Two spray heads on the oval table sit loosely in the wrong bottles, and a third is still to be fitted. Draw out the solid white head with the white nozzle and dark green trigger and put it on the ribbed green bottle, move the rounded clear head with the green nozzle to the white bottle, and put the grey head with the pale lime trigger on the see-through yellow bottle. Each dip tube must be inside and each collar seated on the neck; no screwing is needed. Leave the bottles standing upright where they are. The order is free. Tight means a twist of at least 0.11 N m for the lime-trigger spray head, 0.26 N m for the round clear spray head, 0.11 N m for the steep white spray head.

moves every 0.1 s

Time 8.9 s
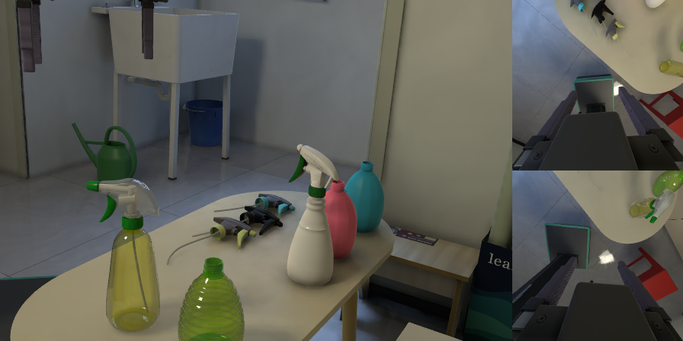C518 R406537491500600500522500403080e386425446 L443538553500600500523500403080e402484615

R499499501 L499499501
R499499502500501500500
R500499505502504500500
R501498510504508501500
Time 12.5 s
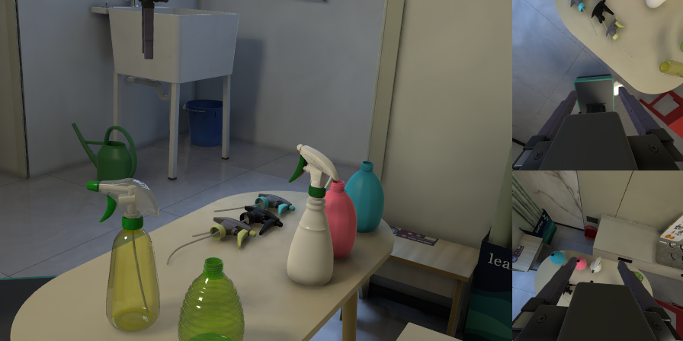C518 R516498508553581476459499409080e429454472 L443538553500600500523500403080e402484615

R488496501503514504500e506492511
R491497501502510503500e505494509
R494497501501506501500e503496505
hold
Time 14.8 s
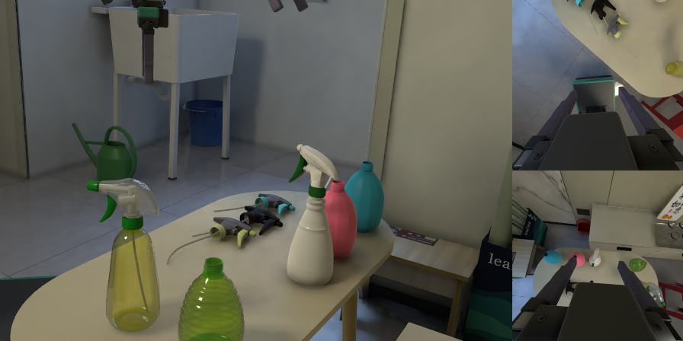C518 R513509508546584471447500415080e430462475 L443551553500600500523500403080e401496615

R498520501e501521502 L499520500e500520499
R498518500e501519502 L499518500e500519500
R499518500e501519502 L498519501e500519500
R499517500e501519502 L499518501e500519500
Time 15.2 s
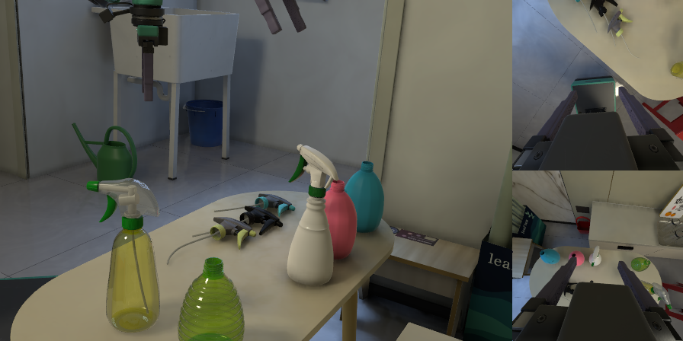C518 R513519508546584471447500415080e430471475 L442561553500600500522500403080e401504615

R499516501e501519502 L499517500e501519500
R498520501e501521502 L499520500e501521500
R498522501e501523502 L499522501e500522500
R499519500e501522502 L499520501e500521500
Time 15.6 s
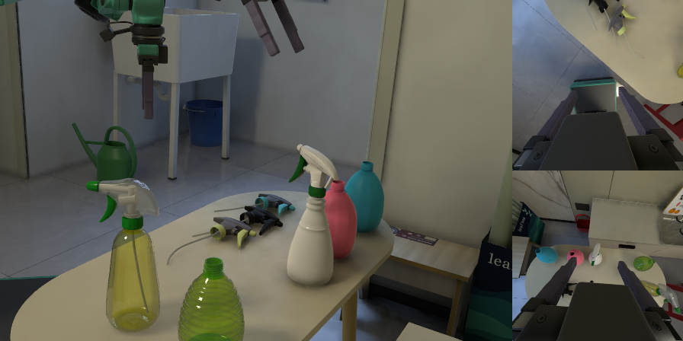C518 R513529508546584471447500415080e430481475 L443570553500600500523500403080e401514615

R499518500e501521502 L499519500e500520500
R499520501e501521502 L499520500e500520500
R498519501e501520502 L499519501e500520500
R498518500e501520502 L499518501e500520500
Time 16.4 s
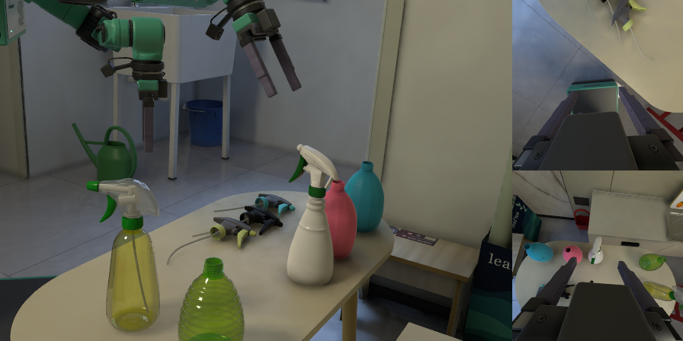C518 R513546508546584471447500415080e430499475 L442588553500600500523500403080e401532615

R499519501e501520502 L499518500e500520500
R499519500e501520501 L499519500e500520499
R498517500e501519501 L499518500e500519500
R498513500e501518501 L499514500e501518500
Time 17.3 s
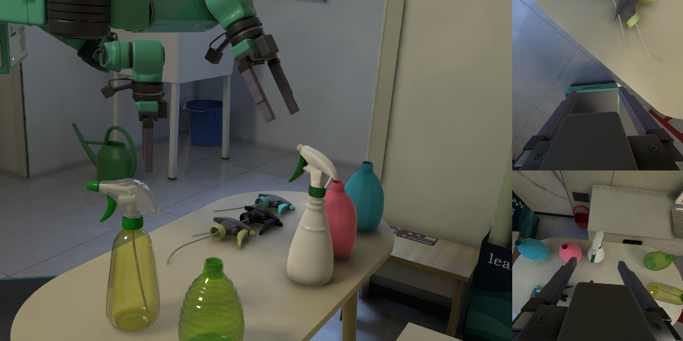C518 R513556508546584471447500415080e430511475 L442598553500600500523500403080e402544615

hold
R503507498
R508515495
R513523492
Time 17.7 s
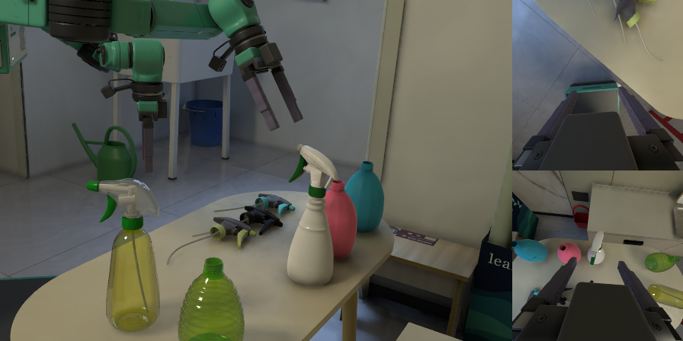C518 R515560507546584471447500415080e430512476 L442598553500600500523500403080e402544615

R516529490
R518532490
R518533489
R516530490
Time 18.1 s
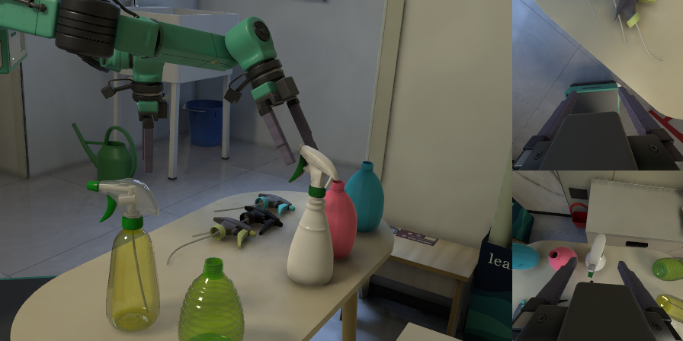C518 R524576502546584471447499415080e432518480 L442598553500600500523500403080e402544615

R514526492
R510519494
R506511496
R502504498
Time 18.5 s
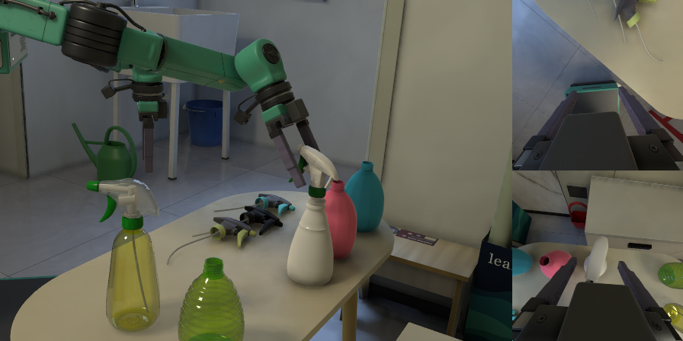C518 R528583499546584471447500415080e433522485 L442598553500600500523500403080e402544615

hold
R499499501
hold
hold
R501503499500501500500
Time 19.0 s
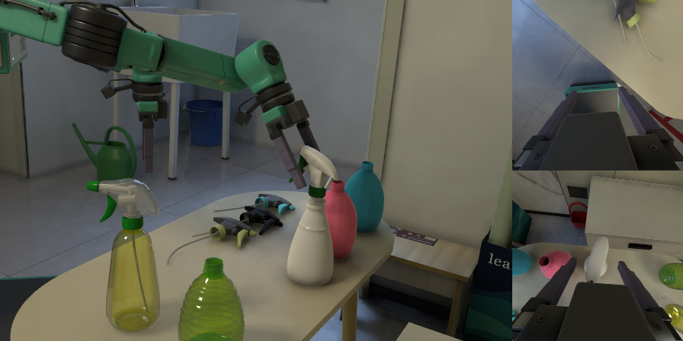C518 R528584499546584471447500415080e433522486 L442598553500600500523500403080e402544615

R504508498
R505509497
R503507498
R501503499
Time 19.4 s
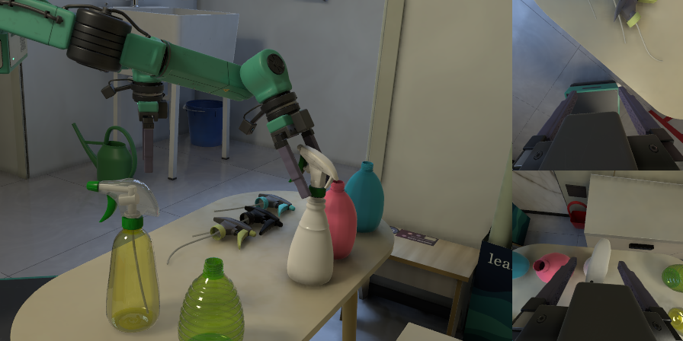C518 R531588498546584471447500415080e434524490 L443598553500600500523500403080e402544615

hold
hold
R498499500500500500460
R498499500500500500460
R498498500500500500460
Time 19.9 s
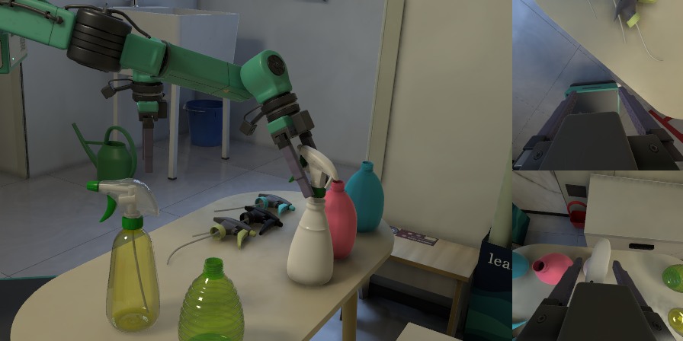C518 R531588498546584471447500415044e434525490 L442598553500600500523500403080e402544615

R499498500500500500460
R499498500500500500460
hold
hold
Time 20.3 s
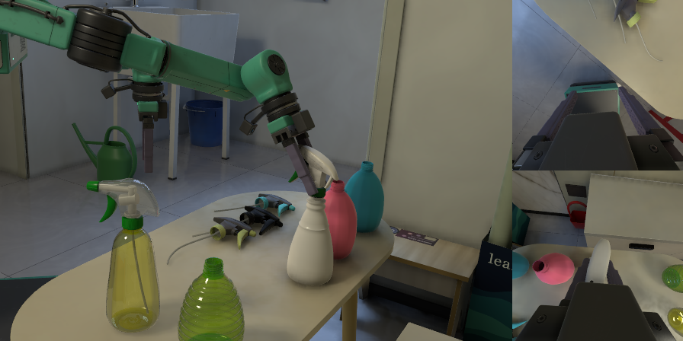C518 R531588498546584471447500415031e434524491 L442598553500600500523500403080e402544615

hold
R497490501500498499500e499493491 L502498497499502496500
R494481502500494499500e499488480 L505497494499504492500
R487478503500487500500 L508495492498505488500
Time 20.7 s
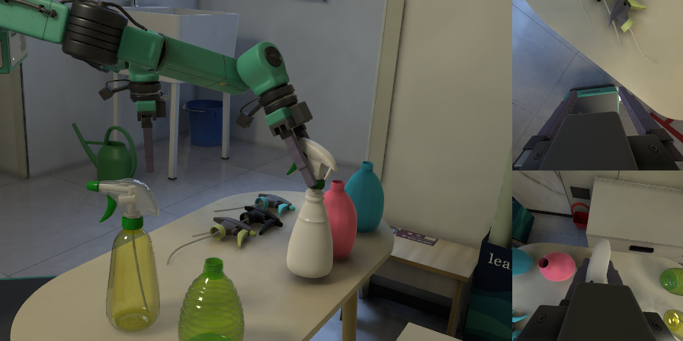C518 R529583498548584474453500412031e433522486 L444598551508600499519497402080e401544616

R481479505500481501500 L510493489497506486500
R478480507500477501500 L511493488497507485500
R475483509501475500500 L512492488497508484500
R472487509501474500500 L511492488497508484500
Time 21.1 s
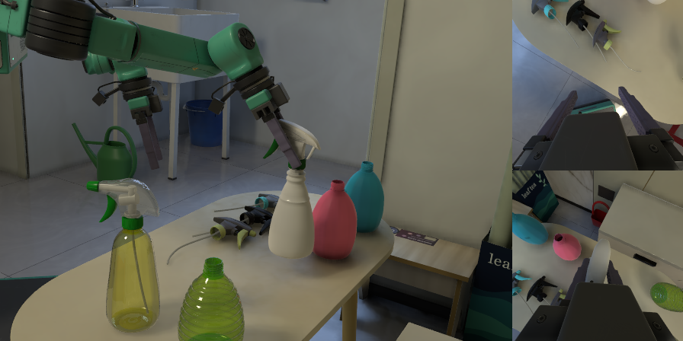C518 R519575501554584493486500401031e425518468 L450594546530595492506490401080e401545618

R471490509500474500500 L511492488497508484500
R470494509500475500500 L511492488497507484500
R468498510500475501500 L511492488497507484500
R467500510500474501500 L510492487497508484500
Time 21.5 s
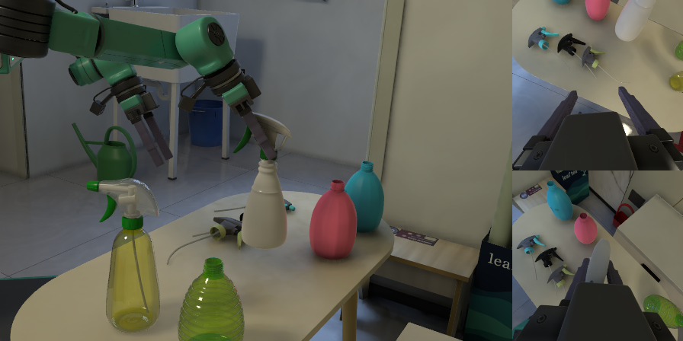C518 R508573504554584511519500402031e415516455 L454592541548586485494486401080e399546619

R466500509500474500500 L510491487497508484500
R466499509500475500500 L510491488497507484500e498500504
R468499509500476500500 L510491488497507484500
R472499508500478500500 L510490488497508484500
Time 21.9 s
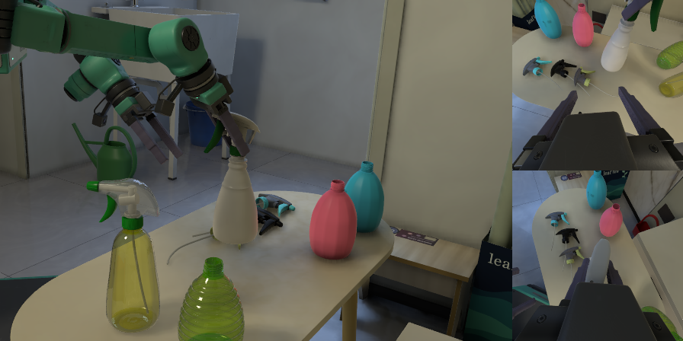C518 R492573509545584531557500418031e405514448 L459587534567570473477485404080e398546621

R476500506500482501500 L510490487497508484500
R482500504500487501500 L510490487497507484500
R489499503500492500500 L509490487497507484500
R495499502500496500500 L508490487497508484500
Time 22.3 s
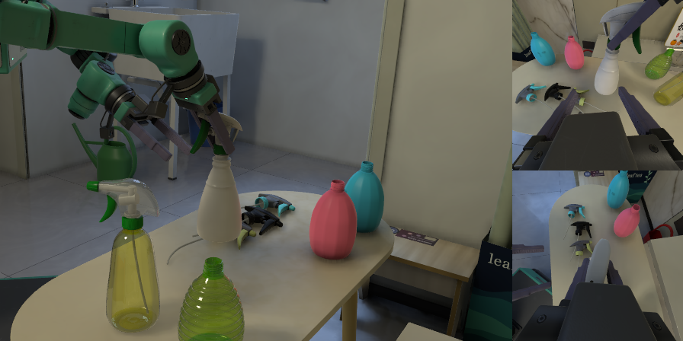C518 R486574510539584539570500429031e401513446 L464583528577551462463489408080e396549621

L508490487497508484500
L509489488497508484500e497504498
L508489488496508484500e498504497
L507490488497507485500
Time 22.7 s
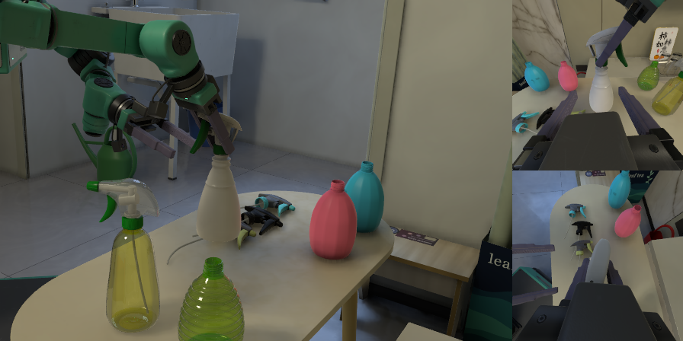C518 R486574510538584539571500429031e401513446 L468579523582530451450495413080e395551620

L505491489498506486500
L504492492498505490500
L502495496498504493500
L500497498
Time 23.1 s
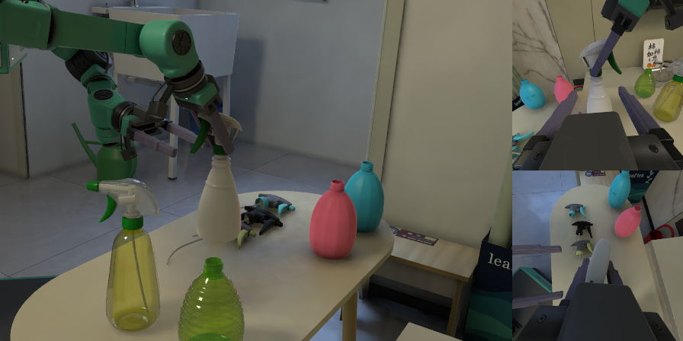C518 R486574510538584539571500429031e401513446 L469577519582517445444500417080e394553618

hold
hold
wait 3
L499498502
hold
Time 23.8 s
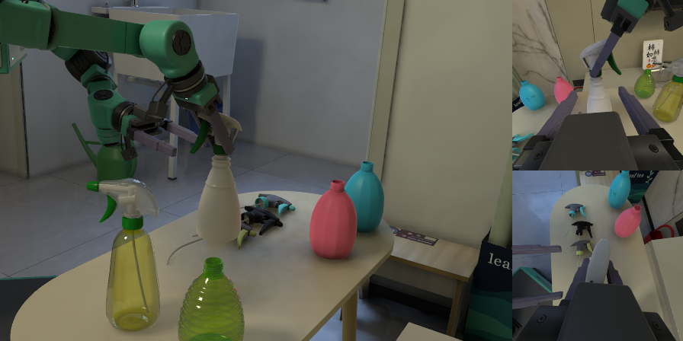C518 R486574510538584539571500429031e401513446 L469577519582517445444500417080e394553618

L499498501
hold
hold
L508501495
L518504489
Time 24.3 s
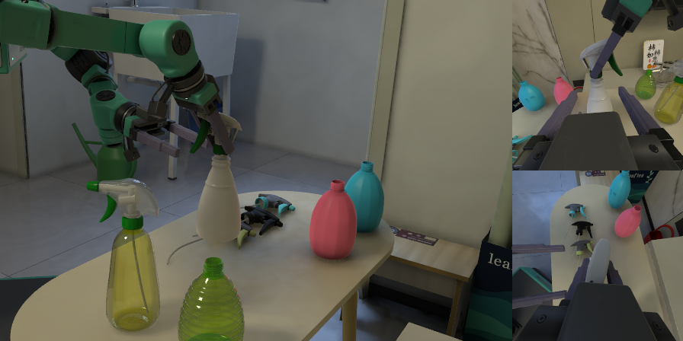C518 R486574510538584539571500429031e401513446 L472577518582517445444500417080e394553617

R499499500 L526506484
L530507481
L527506483e511494468
L522505486e510492473
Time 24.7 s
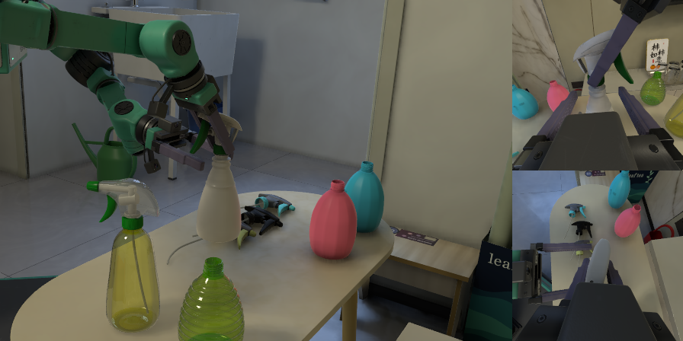C518 R486574510538584539571500429031e401513446 L484580510582517445444500417080e398552604

L517503490
L513501493
L506500496
hold
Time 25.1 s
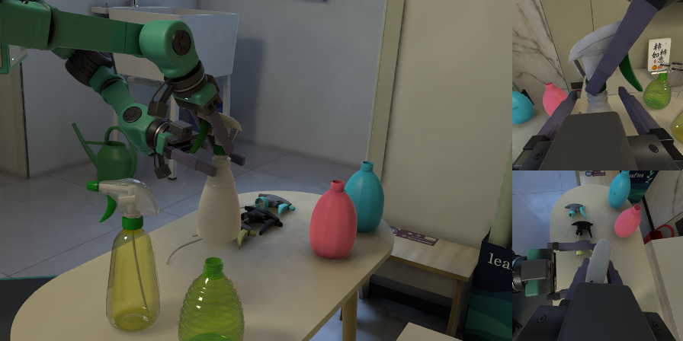C518 R486574510538584539571500429031e401513446 L489581507582517445444500417080e400550596

hold
L499499501501500500492
hold
hold
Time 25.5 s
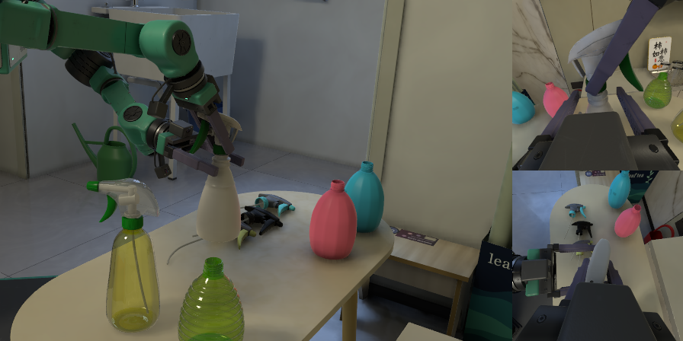C518 R486574510538584539571500429031e401513446 L489582507582518445444500417072e400550596

L498499501500500500492
hold
L499499501499500500492
hold
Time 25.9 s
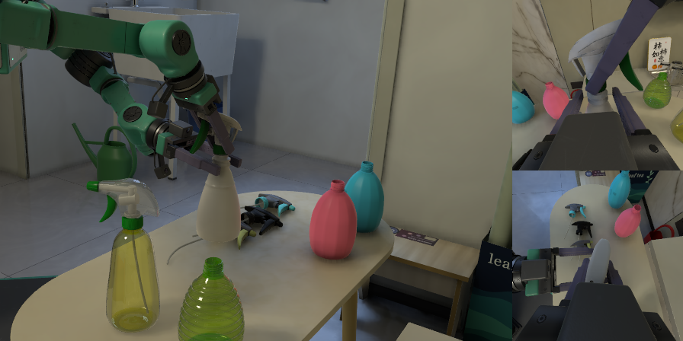C518 R486574510538584539571500429031e401513446 L489582507582517445444500417056e400550596

L499498500500500500492
hold
L499498501500500500492
L499499501
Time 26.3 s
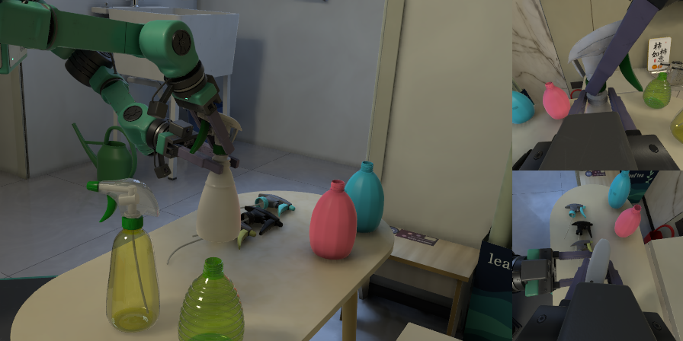C518 R486574510538584539571500429031e401513446 L489582507582518445444500417040e400550596

L499499501500500499492
hold
L499499500500500500492
hold
hold
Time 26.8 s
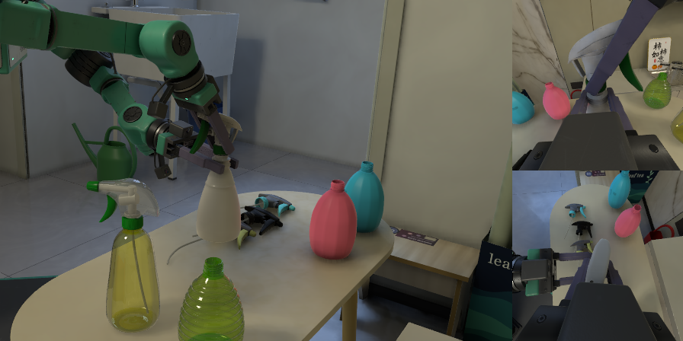C518 R486574510538584539571500429031e401513446 L489582507582517445444500417034e400550596

hold
hold
R499498501500500500511
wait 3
R498500500499500501500
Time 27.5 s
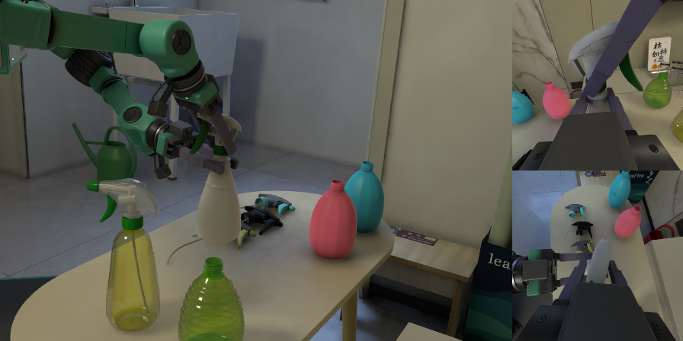C518 R486574510538584539571501429042e401513446 L489582507582517445444500417034e400550596

R498500500496500503500
R499500500493500506500
R499501500490500509500e521496511 L499498501
R499501501489500511500
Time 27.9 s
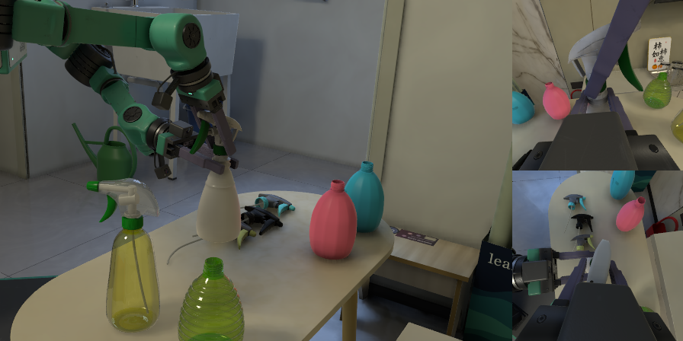C518 R485574510530590531571500430042e407513449 L489582507582517445444500417034e400550596

R499499500488500511500
R498500499488500511500
R498500499488500511500
R498499500488500511500
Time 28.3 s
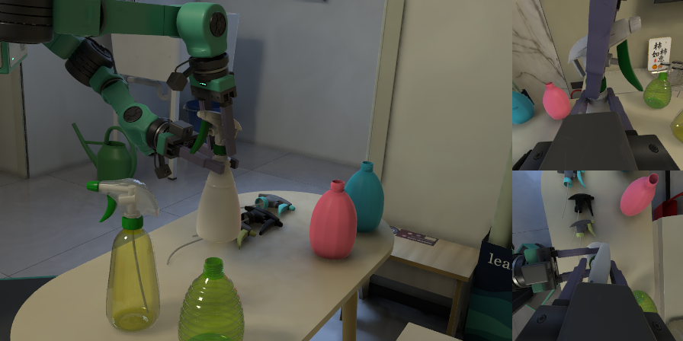C518 R485575510516597516571500429042e417511457 L489582507582517445444500417034e400550596

R498499500489500510500
R498499500492500508500
R499498500494500505500
R498498500496500503500
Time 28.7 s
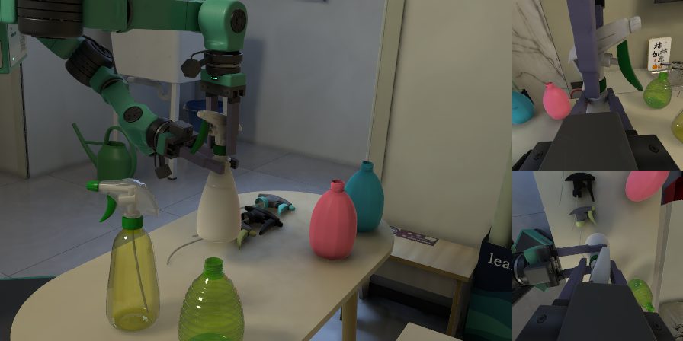C518 R485575510501600501571500430042e424510465 L489582507582517445444500417034e400550596

hold
R499499501
R500499501500501500460
hold
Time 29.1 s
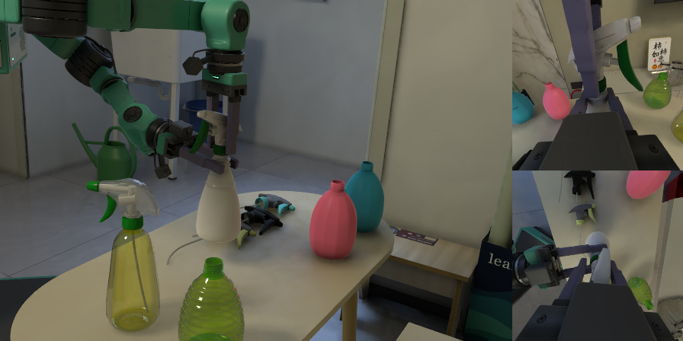C518 R485574510499600500571500429042e425510466 L489582507582517445444500417034e400550596

R499499500500500499500
hold
hold
hold
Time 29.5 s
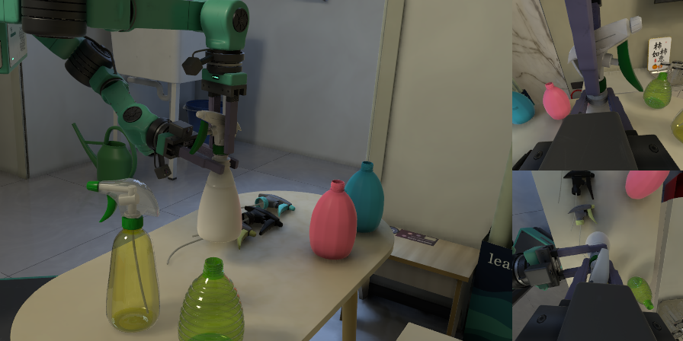C518 R485574510500600500570500429031e424510465 L489582507582517445444500417034e400550596

R499499501
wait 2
R499499500500494500500
R499499500500489500500
R498499500500486500500
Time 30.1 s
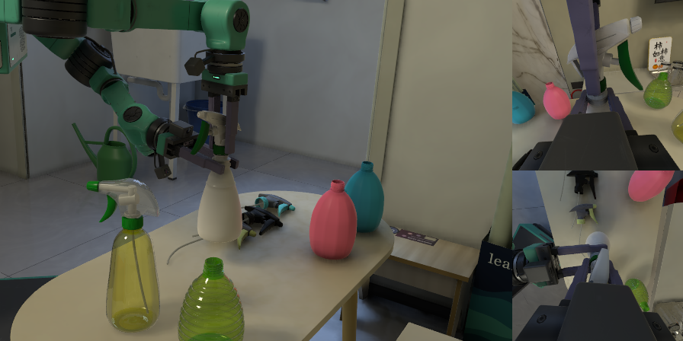C518 R485575510500600500576500435031e425510466 L489582507582517445445500417034e400550596

R498499501500484500500
R498499501500482500500
R499499501500480500500
R499499500500478500500
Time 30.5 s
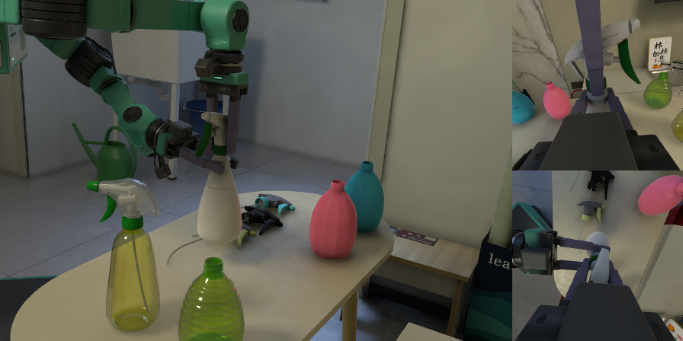C518 R485575510500600500588500453031e425511466 L489582507582517445444500417034e400550596

R498499500500476500500
R498499500500474500500e501497502
R498499501500473500500
R499499501500474500500
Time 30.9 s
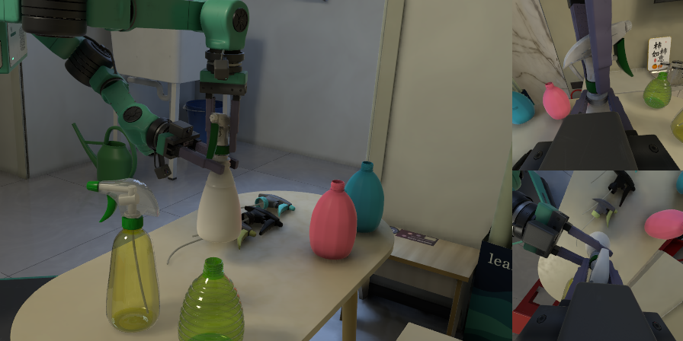C518 R485574510500600500600500495031e424510465 L489582507582518445444500417034e400550596

R499499501500476501500
R499499500501486501500
R498499500501495500500
hold
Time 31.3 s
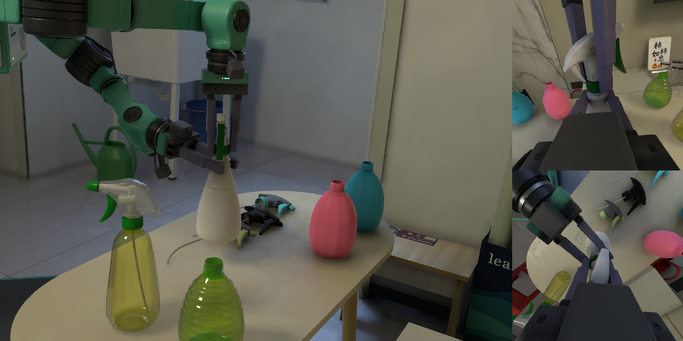C518 R485574510500600500598500518031e424510465 L489582507582518445444501417034e400550596

R498499501
R499499501500501500500 L499498501499500500540
L499498501499500500540
L499498501500500500540
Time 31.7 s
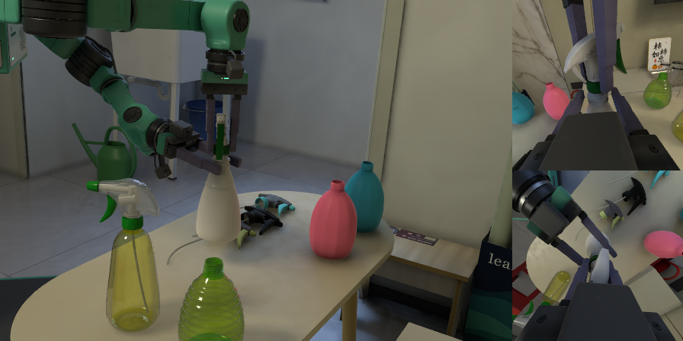C518 R485575510500600500599500517031e425510465 L489582507582517445444500417067e400550596

L498499500500500500513
hold
hold
L497498502
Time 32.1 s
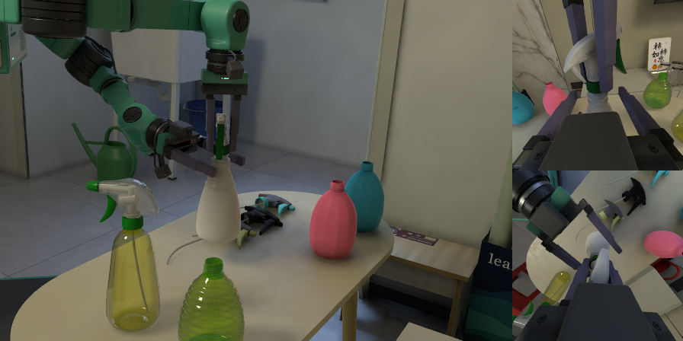C518 R485574510500600500599500517031e424510465 L489582507582517445444500417080e400550596

L490496506
L481495512
L470492520
R499499500 L463489526e488505542
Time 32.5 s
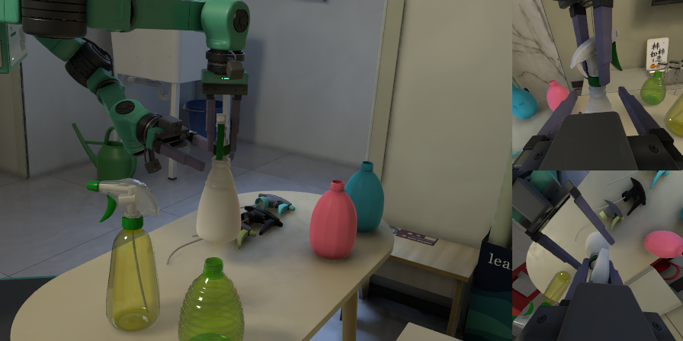C518 R485575510500600500599500517031e424510465 L484580510582518445444500417080e397553606

R504503496 L465483532500498499500e488499543
R510507490 L472476535500496499500e488495540
R517512483 L479471537500495500500e489492537
R522515477 L484467539500494500500e489489535
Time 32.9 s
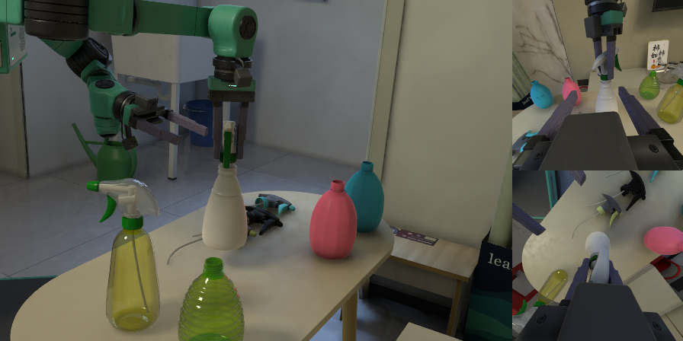C518 R489578505499600500599501517031e425512467 L469571527584518449448500415080e392551624

R524516477 L487465540499493499500e488486532
R522514479 L488465540499493499500e487485530
R515513485 L488467537500493499500e487486526
R509511491 L489471532500494499500e488487522
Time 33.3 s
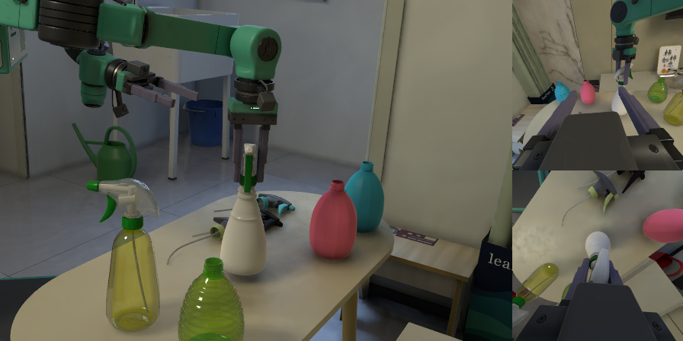C518 R498584496499600501599501517031e428514472 L464558542588518456456500410080e387544638

R504510496 L492479524500496499500
R501508499 L496486516500497499500
R499504500 L498492507
R498502500 L499497502
